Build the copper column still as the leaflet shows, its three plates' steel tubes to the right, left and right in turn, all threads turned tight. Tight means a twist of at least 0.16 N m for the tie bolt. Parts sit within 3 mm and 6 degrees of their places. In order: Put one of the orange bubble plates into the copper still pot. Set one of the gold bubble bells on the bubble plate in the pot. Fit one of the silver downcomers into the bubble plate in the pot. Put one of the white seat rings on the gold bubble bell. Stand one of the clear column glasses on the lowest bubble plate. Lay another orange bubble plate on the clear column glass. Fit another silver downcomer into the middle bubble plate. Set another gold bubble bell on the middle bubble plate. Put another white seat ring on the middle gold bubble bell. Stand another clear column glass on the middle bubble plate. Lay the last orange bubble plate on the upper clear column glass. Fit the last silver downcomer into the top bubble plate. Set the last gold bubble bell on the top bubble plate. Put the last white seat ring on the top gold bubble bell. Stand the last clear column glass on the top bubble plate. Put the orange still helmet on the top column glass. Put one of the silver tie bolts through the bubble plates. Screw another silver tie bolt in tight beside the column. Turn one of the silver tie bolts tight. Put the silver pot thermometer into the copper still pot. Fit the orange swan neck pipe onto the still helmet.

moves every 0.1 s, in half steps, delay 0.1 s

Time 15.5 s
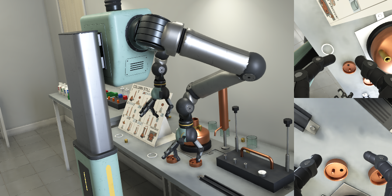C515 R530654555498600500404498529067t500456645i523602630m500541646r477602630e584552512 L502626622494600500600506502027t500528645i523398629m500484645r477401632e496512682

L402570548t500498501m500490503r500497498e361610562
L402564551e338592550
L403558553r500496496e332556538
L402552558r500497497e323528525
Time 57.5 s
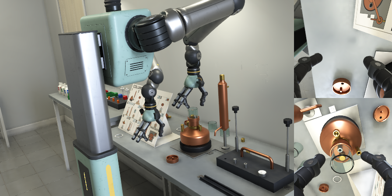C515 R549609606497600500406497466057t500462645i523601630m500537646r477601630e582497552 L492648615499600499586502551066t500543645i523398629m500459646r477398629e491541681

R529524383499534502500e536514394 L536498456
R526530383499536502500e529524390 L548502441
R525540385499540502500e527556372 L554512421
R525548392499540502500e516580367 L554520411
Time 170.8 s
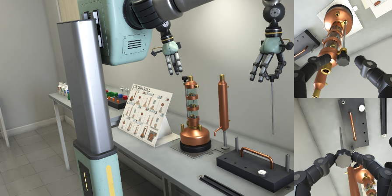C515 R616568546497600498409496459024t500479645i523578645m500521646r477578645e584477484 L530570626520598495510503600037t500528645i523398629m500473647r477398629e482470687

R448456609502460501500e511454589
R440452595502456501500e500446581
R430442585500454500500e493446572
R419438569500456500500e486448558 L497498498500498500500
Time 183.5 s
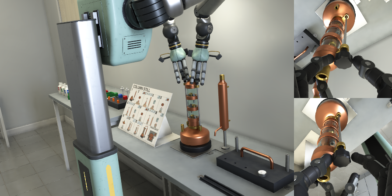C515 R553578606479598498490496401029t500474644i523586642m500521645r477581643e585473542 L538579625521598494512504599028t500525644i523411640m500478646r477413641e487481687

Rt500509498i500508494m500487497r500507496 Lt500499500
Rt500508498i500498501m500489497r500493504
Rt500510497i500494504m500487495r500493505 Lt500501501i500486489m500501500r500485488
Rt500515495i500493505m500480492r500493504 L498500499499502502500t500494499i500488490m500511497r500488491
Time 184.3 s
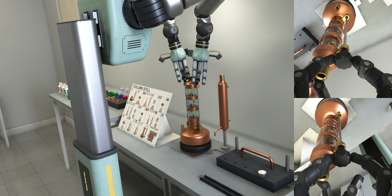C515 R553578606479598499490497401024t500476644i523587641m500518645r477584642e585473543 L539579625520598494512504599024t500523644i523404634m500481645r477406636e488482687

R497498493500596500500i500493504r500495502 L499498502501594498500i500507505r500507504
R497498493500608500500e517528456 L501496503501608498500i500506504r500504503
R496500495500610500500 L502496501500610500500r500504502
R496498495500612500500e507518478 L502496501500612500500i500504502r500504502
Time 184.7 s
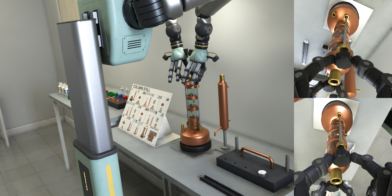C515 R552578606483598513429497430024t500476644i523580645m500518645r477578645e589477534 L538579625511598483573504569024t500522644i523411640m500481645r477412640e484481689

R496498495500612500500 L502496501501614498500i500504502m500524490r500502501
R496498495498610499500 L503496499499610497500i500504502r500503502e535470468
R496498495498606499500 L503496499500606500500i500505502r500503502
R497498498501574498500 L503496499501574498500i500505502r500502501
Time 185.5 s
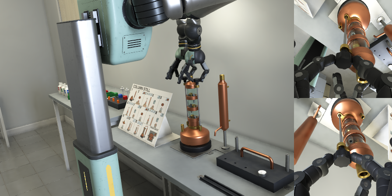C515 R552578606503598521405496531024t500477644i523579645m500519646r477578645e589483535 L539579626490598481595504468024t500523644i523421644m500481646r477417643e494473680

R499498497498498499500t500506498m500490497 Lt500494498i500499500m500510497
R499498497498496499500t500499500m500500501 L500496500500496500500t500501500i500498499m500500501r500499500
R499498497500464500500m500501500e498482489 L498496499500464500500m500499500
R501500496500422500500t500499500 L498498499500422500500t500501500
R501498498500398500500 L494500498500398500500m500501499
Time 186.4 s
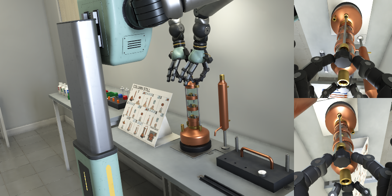C515 R552578606486598515417497444028t500475644i523580644m500521646r477579644e589479532 L539579626508598481583504555028t500524644i523420644m500478646r477417644e485480688

R499498502500392500500 L496500495499392502500
R499498502500400500500 L497498493499400502500m500503499e526518486
R498500499500440500500 L498498496500440500500
R499498497500480500500
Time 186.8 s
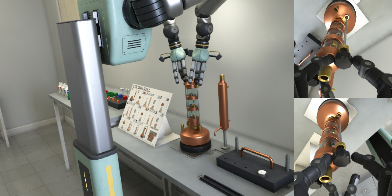C515 R553578606479598500483497401029t500474645i523581644m500521645r477579644e586473542 L538579625520598493518504598028t500524644i523420644m500479646r477418644e487483688

hold
Rt500502499 L498498499502500501500t500498499
hold
L498500499500500500500m500503499
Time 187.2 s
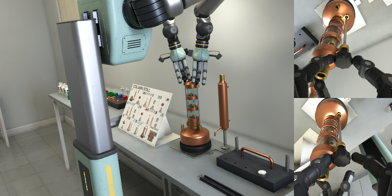C515 R553578606479598498492497400029t500474645i523581644m500521645r477579644e585472543 L538579625520598495510503599028t500524644i523420644m500479646r477418644e488483687

Rt500499500i500522485m500501501r500523485 Lt500498500i500478485m500504500r500480486
R497500498 Lt500492498i500482489m500513496r500484489
Rt500504499i500516489m500495499r500517489 L498498499500502500500t500486496i500492495m500522492r500494496
Rt500510497i500501499m500485495r500501500 Lt500485495i500505504m500524490r500504503
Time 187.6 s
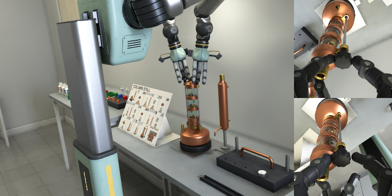C515 R553578606479598498492497400030t500474644i523596635m500522646r477596634e585473543 L538579625520598495510503599026t500523644i523406635m500479646r477405635e488483687

R498498499500512500500t500516495i500495504m500477491r500494505 L498498499500512500500t500484495m500524490r500507505e498494499
R498498496500552500500t500516495i500493506 L498498499500550500500i500507504r500507504e487486506
R498498496500590500500t500517495i500495504m500479491r500494505 L500498500500588500500i500507504m500524490r500505503
R496498495500610500500i500496503r500493505e518526450 L500498500501610498500i500507504r500506503e485492509
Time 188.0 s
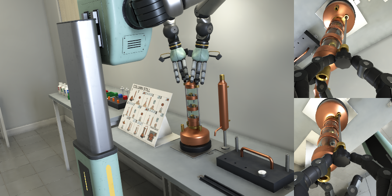C515 R553579606479598502476496403024t500476644i523594637m500518645r477596635e586474540 L538579625519598491526504596024t500522644i523411639m500480646r477410639e487482688

R496498495501616498500m500478491 L500498500499616497500i500507504r500507504
R496498495501616498500i500497502r500495503 L500498500498616499500i500507503
R496498495500612500500r500495503e504516491 L502498501500612500500r500506503e530476476
R496498495500612500500 L502498501501614498500
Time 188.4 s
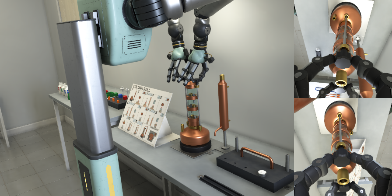C515 R552578606488598517411497454023t500476644i523590639m500518645r477589640e590480531 L539579626506598479589504545024t500522644i523419644m500480646r477418643e485480688

R495498497500610500500r500495503 L501498498501610498500
R497498498500580500500 L500496500501578498500
R498498496498536499500 L498498499501536498500
L498498499
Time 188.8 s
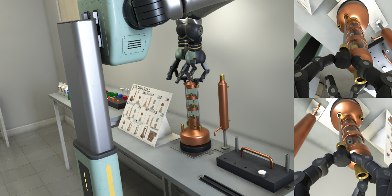C515 R552578606502598522404496527023t500477644i523589640m500518646r477584643e589482535 L539579626491598481596504472024t500522644i523422645m500480646r477421645e493474681

Rt500515495i500499501
Rt500514495 Lt500485495m500523491r500501500
Rt500507498i500499500m500489496 Lt500493498m500511497
R498498496500496500500t500500499i500501500m500500501 L498498499500498500500t500501500m500501500r500499500
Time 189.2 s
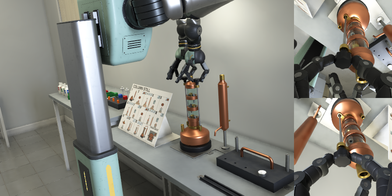C515 R552578606503598521405496531023t500477644i523588640m500518646r477583643e589482536 L539579626490598481595503468024t500522644i523422645m500480646r477422645e494474681

R499498494500468500500t500499500m500501500 L497498501500470500500m500499500r500499500
R501498496500426500500e503492478 L496498499500426500500e470518528
R501498498500402500500t500499500m500500499 L495498497500400500500t500501500
R500498500500392500500 L494498498500392500500i500498499m500500499r500499499
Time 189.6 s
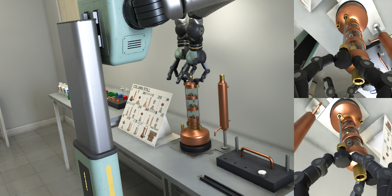C515 R552578606497598521400496504027t500476644i523588640m500521646r477583643e590481532 L539579626495598480600503495028t500524645i523422645m500478646r477421645e490476684

R500500500500388500500e496486509 L494500498499390502500e470524524
R501498503500386500500 L495500497499386502500
R501498503500388500500t500501500 L496498495500388500500
R500498500500388500500e482474550 L496498495500388500500m500501500
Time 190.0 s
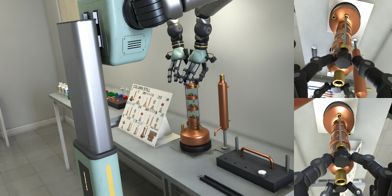C515 R553578606483598512429497429028t500474645i523589640m500520646r477583643e589478533 L539579626512598483571504570029t500524645i523421644m500478646r477420644e484481689

R500498500500398500500 L496500495500398500500
R498498499500436500500t500502499 L498498496500436500500
L498498496
hold
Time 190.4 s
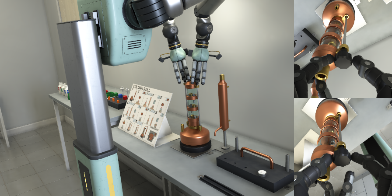C515 R553578606479598498490496401028t500474645i523589640m500521646r477583643e585473543 L538579626521598494511503599029t500524645i523420644m500478646r477420644e488483687

R498500496500500500500 L498500496500500500500
Rt500502500
Rt500499501i500514489m500500501r500520486 Lt500499500i500477485m500500501r500477485
Rm500501501 L498498499t500496500m500503501
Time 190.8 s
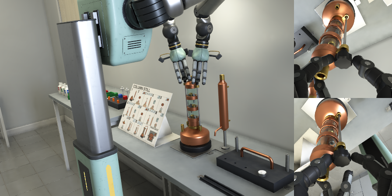C515 R553578606479598498492496400028t500474644i523589640m500521646r477584643e585473543 L538579625521598495509503599029t500524645i523420643m500478646r477419644e488483687

Rt500506499i500508493m500491498r500513490 L498498499500502500500t500494498i500483489m500507498r500484489
Rt500513496i500497502m500481493r500499500 Lt500488496i500500501m500517494r500500499
R498498499502510501500t500517494i500494505m500477490r500494505 L498498499500508500500t500484494i500506505m500524490r500505504
R499498497500548500500i500494505r500494505 L498498499500546500500r500506505e486490507
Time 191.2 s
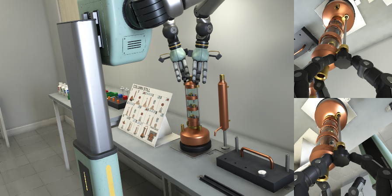C515 R552578606479598498491496400025t500475645i523598633m500517646r477598633e585473543 L538579625520598494511504599024t500522644i523401632m500480646r477402633e488483687

R498498496500586500500t500517494i500493505m500477490r500493505e519520457 L500498500500586500500t500484494i500506505m500524490r500506505
R496496495501604498500i500493504r500493505 L500496500500604500500i500507505r500507505
R496498495501612498500i500493504r500493504 L500496500501612498500r500506504
R498496496500612500500i500493504r500493504 L500496500501612498500i500505503r500505503
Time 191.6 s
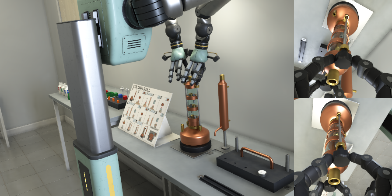C515 R552579606482598512433497426024t500476644i523589639m500517645r477590639e588477535 L538579626512598483568504573023t500522644i523409638m500480646r477409638e485481689

R498496496500614500500i500493504r500494504e506514487 L502496501501614498500i500504502r500505503e524478478
R498498496500612500500i500493504r500493503 L500496500500612500500i500504502r500505503
R498498496498608499500i500493503r500495502 L501496498501608498500i500505502r500505503
R498496496498588499500 L501496498501588498500t500483494i500505503r500504502
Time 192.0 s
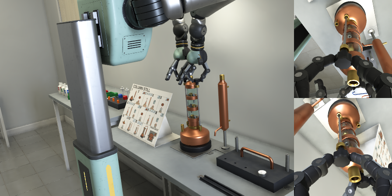C515 R552579606496598521400496501023t500476644i523582643m500518646r477581644e590481532 L539579626496598479600504498023t500522644i523415642m500481646r477414642e489477685

R498496496501544498500r500497501 L500496500500544500500i500505503
R498498496501512498500 L498496499500512500500i500505502r500502501
Li500502501r500502501
hold
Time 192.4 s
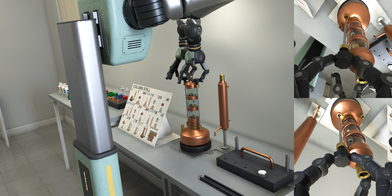C515 R552579606503598522405496531023t500477644i523578645m500518646r477578645e589482535 L539579626490598481595504468023t500522644i523421645m500481646r477418644e494475681

Li500501500r500502501
Rt500513496m500480492 Lt500487496m500519493
Rt500505499m500492498 Lt500495499i500501500m500508498r500500499
R501498496498492499500t500499500m500500501 L498496499500492500500t500501500i500499500m500499500r500499500e496494502
R501498496498456499500m500501500e503494485 L496496499500456500500i500498500
R501498496500416500500 L496498499500418500500i500499500r500499500
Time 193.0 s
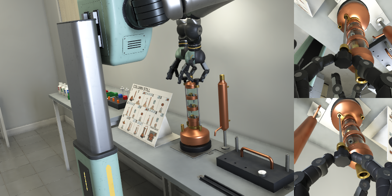C515 R552578606502598521403496524027t500476645i523578645m500520647r477578645e589482535 L539579626491598481597504475027t500523645i523421645m500479647r477418644e494474681

R501498498500396500500t500499500e503494481 L494500498500398500500t500501499m500500499
R502498501500390500500i500503499m500500499r500503499 L494500498500392500500
R501498503502386501500e493484514 L495500497500386500500
R499500502502388501500 L495500497500388500500e489512510
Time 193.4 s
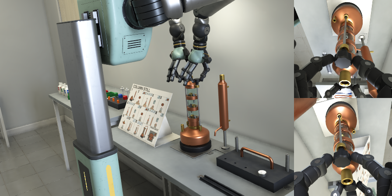C515 R552578606487598516414496449028t500474645i523579644m500520646r477579644e590480531 L539579626507598481587503550029t500524644i523421645m500478646r477419644e486479688

R500498500500388500500 L495498497499388502500
R500498500500390500500 L496498495499390502500
R500498500500408500500e479472551 L497500493500408500500t500499500m500501500e525518488
R498498499500450500500t500501499 L498498496500450500500
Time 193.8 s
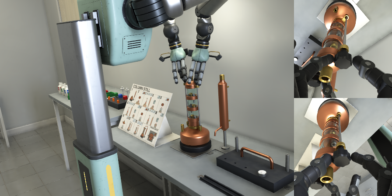C515 R553578606479598501479497402029t500474645i523580644m500520646r477581644e587475539 L538579625519598492523504597029t500524644i523421645m500478646r477418644e486482688

L498498496500484500500
L499498497
Lm500501500
Rt500498501i500522485m500499501r500522485 Lt500502501i500477484m500501501r500479485
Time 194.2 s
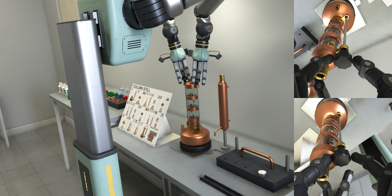C515 R553578606479598498492496400029t500474644i523580644m500520646r477581644e585473543 L538579625520598495509503600029t500524644i523421645m500478646r477418644e488483687

Rt500503500i500521486m500495499r500521486 L498498499500502500500t500500501m500501500
Rt500510498i500512492m500485495r500512492 Lt500493499i500484489m500511497r500486490
Rt500517495i500497503m500477490r500495503 L499498497500502500500t500486496i500501501m500521492r500502501
R498498499500520500500i500494505m500478490r500494505 L498498499500518500500t500484494i500506505m500525490r500506505e494492501
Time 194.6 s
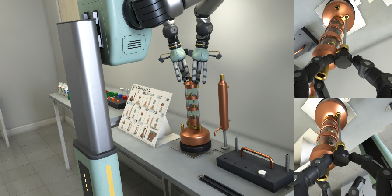C515 R553578606479598498492496400025t500475644i523598632m500517645r477598633e585473543 L538579625520598494510504599026t500523645i523400631m500480646r477400632e488483687

R498498496500560500500t500517494i500493505m500477490r500493505 L498498499500560500500i500506505m500523490r500506505
R498498496501594498500i500493504r500493504 L499498502500594500500t500483494i500507505m500524490r500507505e482492510
R498498496501608498500i500493504r500493504 L499496502500606500500i500507504r500507504
R496498495500614500500i500493504r500493504 L501496503501614498500i500507504r500507504
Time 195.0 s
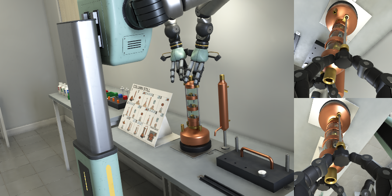C515 R552578606481598509445497417023t500476644i523589639m500517645r477589639e588476537 L538579625514598485556504583024t500522644i523408638m500480646r477409638e485482689

R496498495500612500500i500493504r500493504e508518477 L502496501501614498500i500507504r500507504e514482485
R498498496500612500500i500493504r500493503 L500496500501612498500i500507504r500507504
R498498496500610500500i500493503r500494503 L500496500501610498500i500507504r500507504
R498498496498608499500 L501496498500608500500e545470460
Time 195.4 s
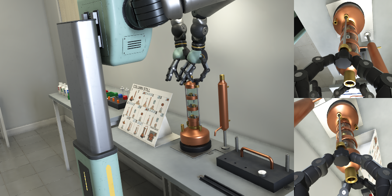C515 R552578606494598521401496487023t500476644i523581643m500518646r477581643e590481531 L539579626499598479599504512024t500522644i523417643m500481646r477417643e488478686

R498498496498574499500e497512527 L500496500500574500500i500504502r500503501
R499498494501534498500 L500496500500534500500
R499498494 Lr500502500
R499498494498500499500
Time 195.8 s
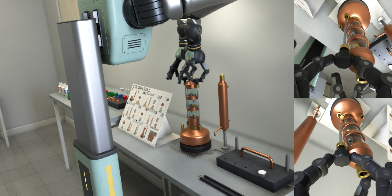C515 R552578606503598522405496531023t500477644i523577645m500518646r477578645e590483535 L539579626489598481594504468024t500522644i523421645m500481646r477421645e494474680

hold
R498498499500500500500
hold
hold
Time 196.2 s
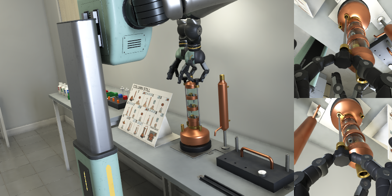C515 R552578606503598522405496531023t500477644i523577645m500518646r477578645e590483535 L539579626489598481595504468024t500522644i523422645m500481646r477422645e494474680

hold
hold
R498498499500500500500
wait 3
R498498496498498499500t500509497m500485494 L498496499501498498500t500490497m500515495
R499498494498490499500t500502499m500497499 L498496499501490498500t500498499m500503499
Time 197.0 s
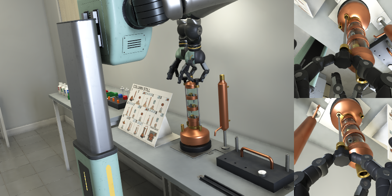C515 R552578606503598522405495531023t500477644i523577645m500518646r477578645e590483535 L539579626489598481595504468024t500522644i523422645m500480646r477422645e494474680

R502498494498452499500t500499500m500501500e501484484 L497496501500454500500t500501500m500499500
R502498494500414500500 L496498499500414500500
R499498497500394500500t500499500 L492498497500394500500t500501500
R500498500500388500500m500499499e499488497 L493498496500390500500t500501500m500500499e467524529
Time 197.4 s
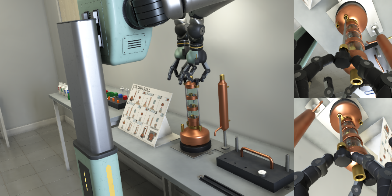C515 R552578606496598521400496497027t500476644i523577645m500521646r477578645e590481532 L539579626497598480600504502028t500523645i523422645m500478647r477422645e490477684

R502498501502388501500t500499500i500503499r500503499 L495500497500390500500t500501500i500497499r500497499e479516517
R500498500502386501500m500501500 L495500497500386500500t500501500
R500498500500390500500 L495500497499390502500
R499498502500392500500e480472556 L496500495499392502500
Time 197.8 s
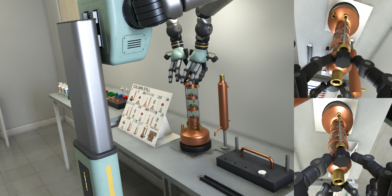C515 R553578606481598511436496423029t500474644i523579644m500520646r477581644e589478534 L538579626514598485565503576029t500525645i523419644m500478646r477420644e485481689

R499498502500412500500t500501500 L498498496500410500500t500499500
R498498499500456500500 L498498496500454500500
Ri500507496m500502500r500506496 Li500497498m500500501r500497498
R498498496503498499500
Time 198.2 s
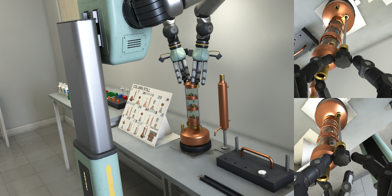C515 R553578606479598498491496400029t500474644i523580644m500521646r477581644e585473543 L538579625520598494510504599029t500524645i523418644m500478646r477420644e488483687

Rr500505497
R499500497500500500500
hold
hold
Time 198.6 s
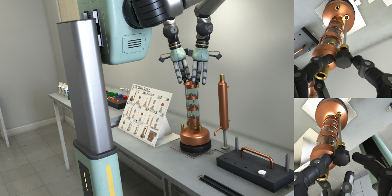C515 R553578606479598499492497400031t500473645i523586640m500522646r477587640e585473542 L538579625520598495510504599029t500524645i523416642m500477647r477417642e488483687

R497498498t500499501i500516489m500498501r500515489 L498498499t500501500i500482487m500503500r500480487
Rm500497501 L498498499501502498500t500498500m500504499r500481488
R498498499500502500500t500501500m500499500 Lt500492498i500489492m500512496r500489493
R498498499500510500500t500509498i500501499m500490497r500502499 L498498499500508500500t500486496i500503502m500521492r500502502
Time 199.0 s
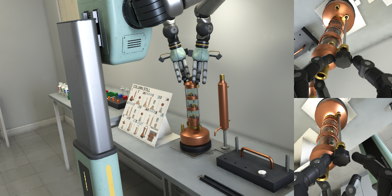C515 R553578606479598498492497400031t500473645i523598633m500521647r477598633e585473543 L538579625520598495510503599028t500524645i523403634m500479647r477402633e488483687

R497498498500546500500t500515496i500495504m500482493r500496504 L499498502500546500500t500483494m500525490r500506505e486494507
R498498496501586498500t500519494i500494505m500476490r500494505 L499498502500586500500i500506505m500524490r500507506
R496498495501606498500i500494505r500494505e516524453 L499498502501606498500t500484494i500507504m500525489r500506505
R496498495500612500500t500518494i500494505m500477490r500494505 L499498502501614498500i500507504r500505504
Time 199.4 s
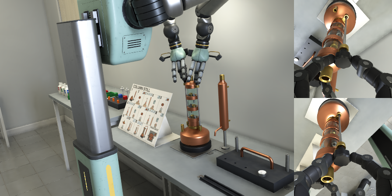C515 R552578606480598506459497409024t500476645i523598633m500518646r477598633e588477537 L538579625517598488542503591024t500522644i523406636m500480646r477405636e485482689

R496498495500612500500i500493505r500493505 L502498501500612500500i500507504e511480490
R496498495498612499500i500494504 L502498501500610500500i500506504r500503502
R496498495498610499500e501508506 L500496500501610498500
R495498497500610500500t500517494i500496503 L500496500501610498500i500506503
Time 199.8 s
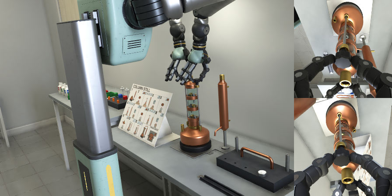C515 R552578606491598519405497470023t500477645i523590639m500518646r477589640e590481531 L539579626502598479596504529023t500522644i523414640m500480646r477410640e487479687

R498498496500588500500i500496503e497514522 L500496500501588498500i500507503
R498498496500544500500 L500496500500544500500
R498498496498512499500i500501499m500476489r500503498
L497496501501502498500
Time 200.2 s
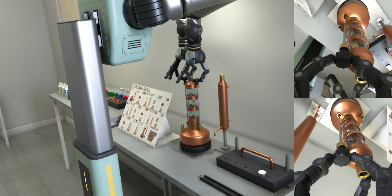C515 R552578606502598522405496530023t500477645i523586642m500518646r477586642e589483535 L539579626490598481595504469023t500522644i523421644m500481646r477411640e493475681

hold
hold
L497498498500500500500
hold
hold
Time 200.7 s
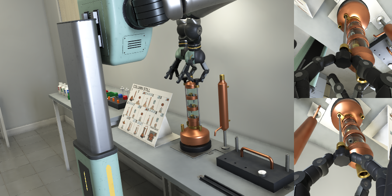C515 R552578606503598521405496531023t500477645i523584643m500518646r477586642e589483535 L539579626490598481594503467023t500522644i523422644m500481646r477411640e494475681

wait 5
Rt500512496i500504498m500481493r500502499 L498498499500498500500t500487496m500519493
R499498494500490500500t500504499i500501499m500493498r500501500 L498496499503490499500t500496499m500507498
R499498494500452500500t500499500i500499500m500501500e501486484 L497496501503452499500t500501500m500500501
R501498496498414499500i500499501 L496498499500414500500m500499500
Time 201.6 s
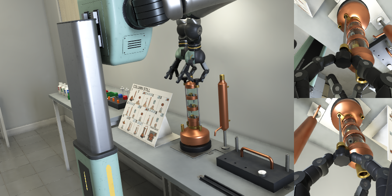C515 R552578606502598521404496528024t500477645i523585642m500519646r477586642e590483535 L539579626490598481595504471024t500522645i523422644m500480646r477411640e493475681

R502498497500392500500t500499500 L496498499498392499500
R502498501500388500500m500500499r500501500e499490494 L494498498500390500500t500501500m500500499e468524527
R502500501500386500500t500499500i500502499m500502500r500504498 L494500498499388502500i500498499m500499499r500499499
R500500500500388500500i500503498m500503500e489478531 L495500497499388502500
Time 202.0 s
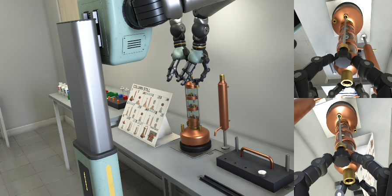C515 R552578606488598517410497457028t500474645i523585643m500520646r477585642e590480531 L539579626506598480590503543028t500524645i523422644m500478647r477411640e486480688

R499498502502390501500m500502500 L496498495500390500500
R499498502502392501500t500500499m500501500 L497498493500392500500
R500498500500414500500 L497500493500414500500
R499498497500456500500e486480529 L499498497500456500500
